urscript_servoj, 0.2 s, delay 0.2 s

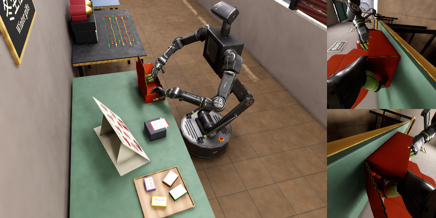R joints 42 41 -63 98 28 -23 -54, 587 -110 48, 92 -4 -38, -2 99 -16, 0, tips 16 39 124, 21 52 126, 5 50 123, -12 46 121, -28 49 110. L joints 37 41 -52 96 71 -30 -75, 559 105 35, 74 -12 -66, 4 99 -13, 15, tips 13 -30 125, 21 -60 125, 4 -60 124, -12 -59 122, -27 -60 109. Torso joints 380. Base. Camera 867 1430 1198, -20 -70 -68, -97 25 3
servoj([0.7308, 0.7126, -1.0976, 1.7095, 0.4833, -0.4101, -0.9353]) # right
rq_move(255) # right
set_thumb([0.016, 0.039, 0.124]) # right
set_index([0.021, 0.052, 0.126]) # right
set_middle([0.005, 0.050, 0.123]) # right
set_ring([-0.012, 0.046, 0.121]) # right
set_little([-0.028, 0.049, 0.110]) # right
servoj([0.6492, 0.7125, -0.9071, 1.6701, 1.2322, -0.5175, -1.3136]) # left
rq_move(216) # left
set_thumb([0.013, -0.030, 0.125]) # left
set_index([0.021, -0.060, 0.125]) # left
set_middle([0.004, -0.060, 0.124]) # left
set_ring([-0.012, -0.059, 0.122]) # left
set_little([-0.027, -0.060, 0.109]) # left
set_torso([0.380])
set_base([0.000, 0.000, 0.0000])

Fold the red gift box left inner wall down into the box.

servoj([0.7010, 0.6975, -1.0732, 1.6981, 0.4277, -0.3867, -0.9355]) # right
set_thumb([0.016, 0.038, 0.124]) # right
set_index([0.021, 0.053, 0.126]) # right
set_middle([0.005, 0.051, 0.123]) # right
set_ring([-0.012, 0.047, 0.121]) # right
set_little([-0.028, 0.050, 0.110]) # right
servoj([0.6207, 0.7150, -0.9113, 1.6753, 1.1813, -0.4759, -1.3329]) # left
rq_move(220) # left
set_thumb([0.014, -0.032, 0.124]) # left
set_middle([0.004, -0.059, 0.124]) # left
